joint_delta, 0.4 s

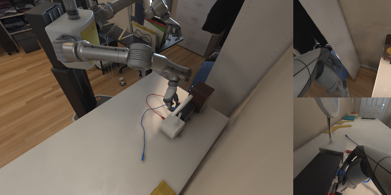R joints 95 32 -121 62 -90 89 7, 703 -277 43, 43 -32 -84, -63 -78 -2, 7, tips 17 36 122, 18 68 124, 7 49 68, -11 47 60. L joints 96 62 -79 122 67 -79 102, 650 124 296, 4 -17 -98, -97 -24 0, 16, tips 16 -28 122, 18 -73 123, 7 -47 80, -11 -44 71. Torso joints 641. Base. Camera 544 -833 763, -3 66 -75, 99 10 4

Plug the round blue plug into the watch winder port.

R512507502521503508509509t499492500i499506500m500498510r500498508 L500500500501500500500499t500500500i500500500m500500500r500500499 B500500500
